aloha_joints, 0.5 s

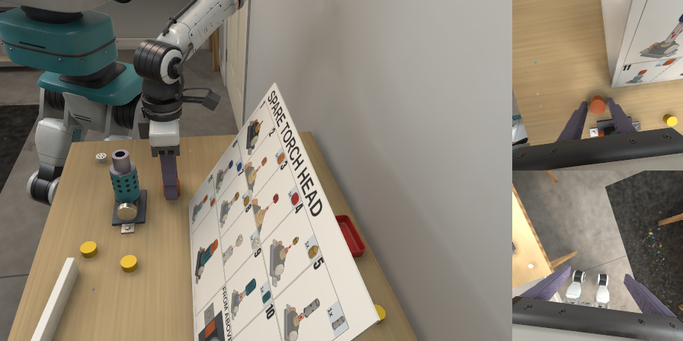R joints 123 14 -95 79 -58 98 -113, 439 -30 279, 0 0 -100, 0 -100 0, 128. L joints -14 102 -2 101 99 -72 129, 369 511 26, 0 0 -100, 88 48 0, 49. Torso joints 312. Base. Camera 880 829 547, -75 -21 -63, -32 95 6
[-0.238, 1.781, -0.040, 1.760, 1.726, -1.261, 2.257, 0.38, 2.153, 0.236, -1.666, 1.386, -1.020, 1.717, -1.978, 1.00, 0.312, 0.000, 0.000, 0.000]

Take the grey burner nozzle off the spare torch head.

[-0.180, 1.925, 0.065, 1.727, 1.899, -1.399, 2.243, 0.35, 2.153, 0.236, -1.666, 1.385, -1.020, 1.717, -1.979, 1.00, 0.312, 0.000, 0.000, 0.000]
